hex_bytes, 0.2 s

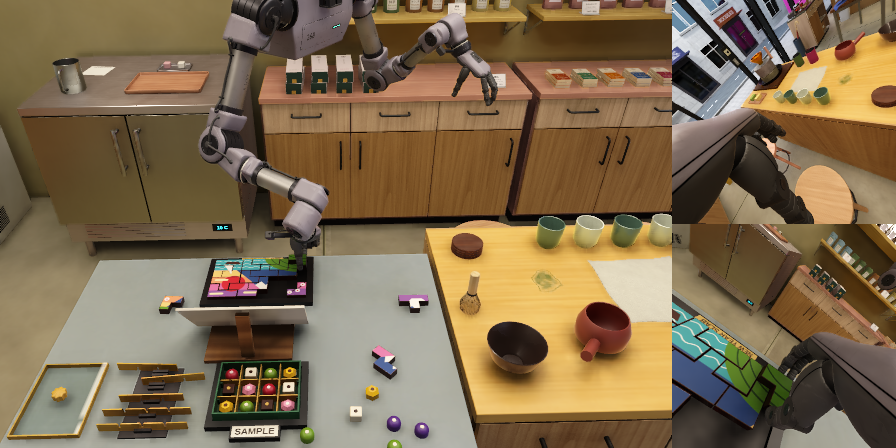R -106 911 1148, 0 100 0, -2 0 100, 45, tips 16 16 124, 23 76 125, 5 76 125, -12 43 56, -28 40 51. L 423 642 1619, 0 100 0, -82 0 57, 96, tips 15 12 123, 26 -105 124, 5 -106 125, -16 -106 122, -40 -102 103. Base. Camera 953, -1 57 82, 100 1 0

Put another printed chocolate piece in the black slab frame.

7FD7FF83E800800800AE4800800800800800800800800800800800800800800800800800800800800800000800800800800800800800800800800800800800800800800800800
